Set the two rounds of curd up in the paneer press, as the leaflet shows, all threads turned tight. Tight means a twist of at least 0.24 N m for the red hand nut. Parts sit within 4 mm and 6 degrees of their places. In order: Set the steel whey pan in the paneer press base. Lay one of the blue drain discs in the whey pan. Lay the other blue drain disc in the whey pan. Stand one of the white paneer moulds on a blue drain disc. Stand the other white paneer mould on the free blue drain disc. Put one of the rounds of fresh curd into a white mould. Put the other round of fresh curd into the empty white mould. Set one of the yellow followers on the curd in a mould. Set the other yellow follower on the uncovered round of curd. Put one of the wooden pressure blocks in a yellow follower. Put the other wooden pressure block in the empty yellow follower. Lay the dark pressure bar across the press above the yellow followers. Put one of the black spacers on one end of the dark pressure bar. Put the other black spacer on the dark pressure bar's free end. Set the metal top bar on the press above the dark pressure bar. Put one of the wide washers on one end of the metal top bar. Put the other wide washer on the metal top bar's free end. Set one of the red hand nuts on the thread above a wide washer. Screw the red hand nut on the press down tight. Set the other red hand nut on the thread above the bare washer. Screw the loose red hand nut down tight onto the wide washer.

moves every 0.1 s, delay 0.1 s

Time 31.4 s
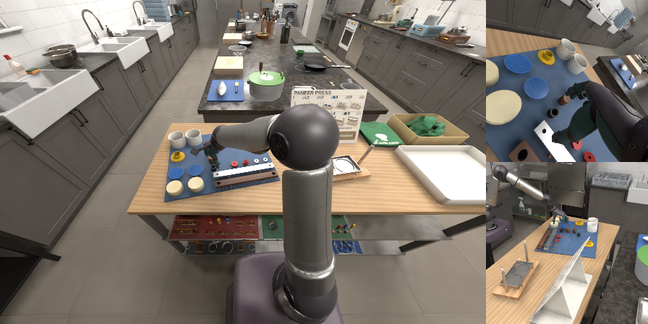C548 R459642378500600500443500582084t515497624i524596625m506596625r490540566l479539560e521541296 E500548

R440523498501495500500
R453524498501496500500
R469523498
R484517498
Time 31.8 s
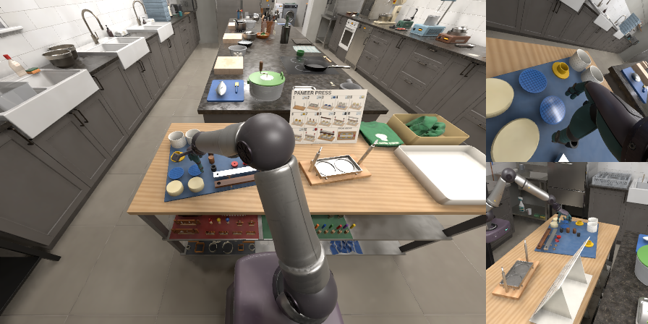C548 R441650378501600500439501579084t515497624i524596625m506596625r490540566l479539560e509548301 E500548

hold
hold
hold
hold
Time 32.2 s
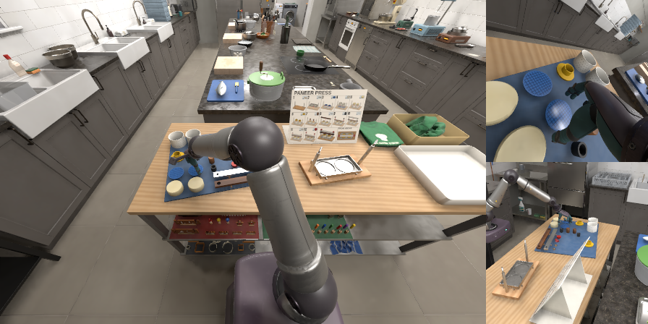C548 R438653378500600500439500579084t515497624i524596625m506596625r490540566l479539560e505550303 E500548

hold
hold
R502499499
hold
hold
R502499500
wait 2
R501499499
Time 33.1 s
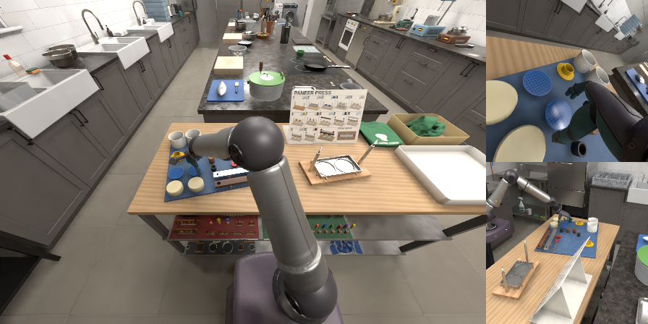C548 R438653378500600500439500579084t515497624i524596625m506596625r490540566l479539560e505550303 E500548

hold
R501501499
R500503499
R500509500
R500514500
R500517500
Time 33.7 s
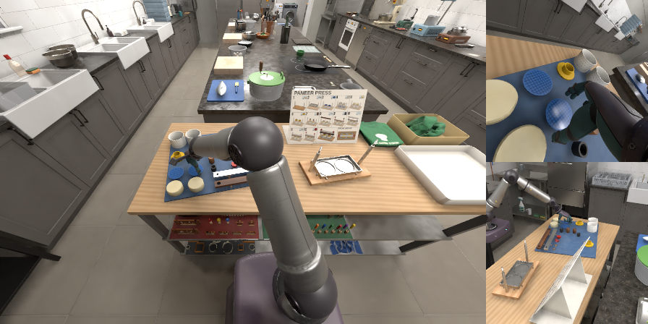C548 R438654378500600500439500579084t515497624i524596625m506596625r490540566l479539560e504551303 E500548

R500515500
R500511499t500505500i500495500m500495500
hold
R501502499t500504500i500495500m500495500
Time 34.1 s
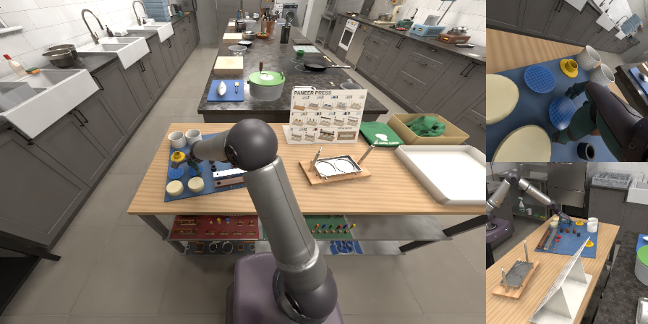C548 R438659378500600500439500579082t515498625i524595625m506595625r490540566l479539560e503553305 E500548

Rt500504500i500495500m500495500
Rt500504500i500495500m500495500
Rt500501500i500495500m500495500
Rt500504500i500498500m500499500
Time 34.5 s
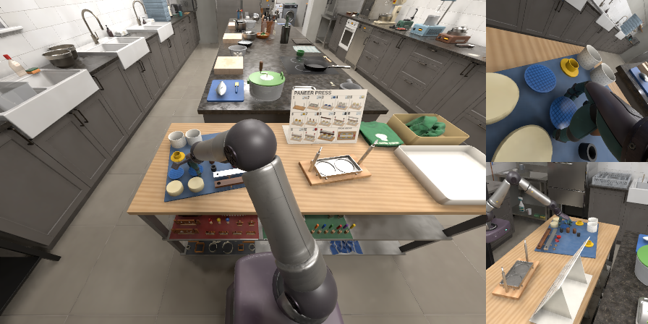C548 R438660378500600500439500579071t515503625i524589625m506589625r490540566l479539560e502553305 E500548

Rt500512500i499496500m500496499r500500498l500500498
Rt501519500i499494500m500494499r500500497l501500497
R501495499t501518500i499492500m500492499r500500497
R501489499t501519499i499490500m500490499r500500497l501501497
R508480499500502501500r500500497
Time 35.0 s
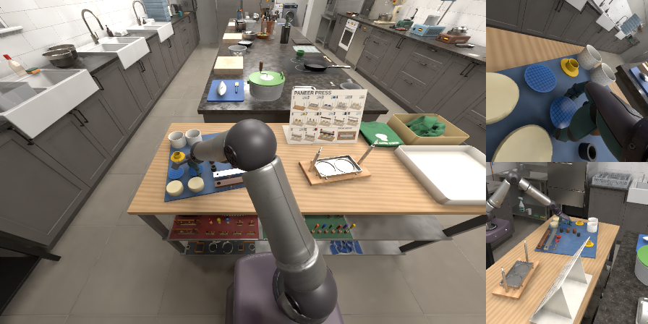C548 R438660378500600500439500579069t515505625i524588625m506588625r490540563l479539557e502553305 E500548

R520470499500505501500r500500497l500500498
R536465500500508500500r500500497l500500498
R552466500500511500500
R562470500500512500500t500519499r500501497l500501498
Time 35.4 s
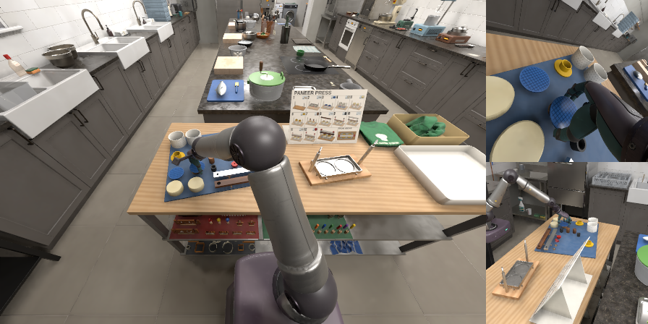C548 R443653378500600500442500581068t515505624i524588625m506588625r490540560l479540554e506549301 E500548

R568474500500514500500
R571477500500514500500
R571478499500515500500r500501499l500501499
R572478499499516500500
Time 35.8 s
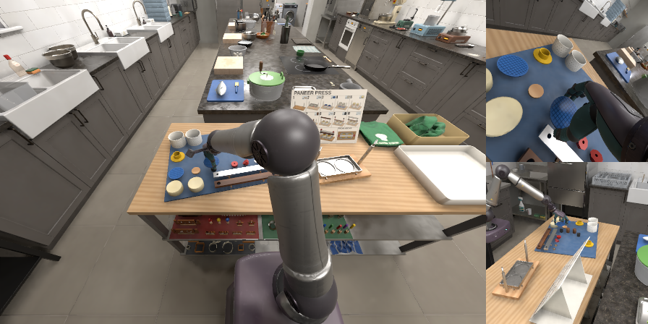C548 R462644379500600500454500589068t515505624i524588625m506588625r490541557l478541552e516541293 E500548

R572478499499517500500
R572478499499517499500r499501499
R572478500500517499500
R572478500500518499500
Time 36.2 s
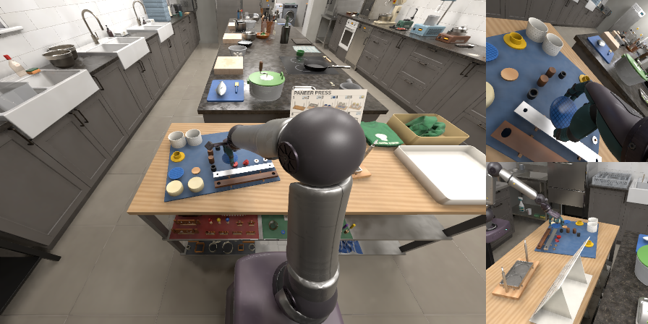C548 R485637379499600500471500596068t515505624i524588625m506588625r490542556l478542551e524536285 E500548

R571478499500518500500
R572478499500519500500
R572478499500519500500
R572478500500519500500
